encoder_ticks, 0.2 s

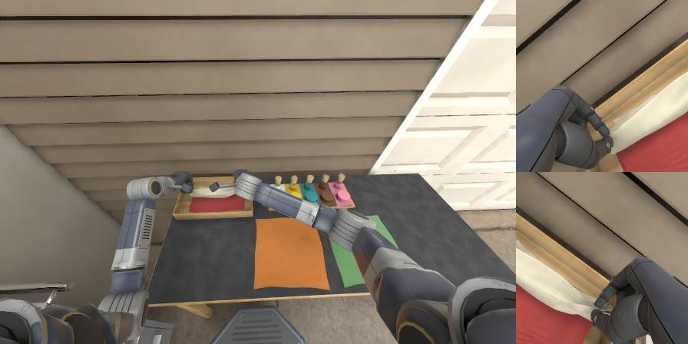R joints 7 52 -73 76 11 -65 65, 583 64 93, 16 11 -98, 98 10 18, 0, tips 15 39 123, 16 54 124, 7 45 62, -11 43 56, -22 42 51. L joints 44 28 -38 89 29 -64 -8, 582 265 93, 16 -10 -98, -98 11 -17, 0, tips 16 -40 123, 16 -55 124, 7 -45 63, -10 -43 56, -22 -42 51. Torso joints 609. Base. Camera 115 -2 671, 70 -3 -72, -4 -100 0
2124,2643,1215,2911,2170,1308,2783,0,15,39,123,16,54,124,7,45,62,-11,43,56,-22,42,51,2549,2364,1611,3057,2381,1317,1955,0,16,-40,123,16,-55,124,7,-45,63,-10,-43,56,-22,-42,51,609,0,0,2048

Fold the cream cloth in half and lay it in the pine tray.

2132,2619,1204,2926,2146,1307,2796,0,16,48,120,18,46,120,7,45,63,-11,43,56,-21,41,51,2566,2329,1608,3072,2375,1325,1933,0,16,-49,119,18,-45,121,7,-45,63,-10,-44,56,-22,-42,51,609,0,0,2048
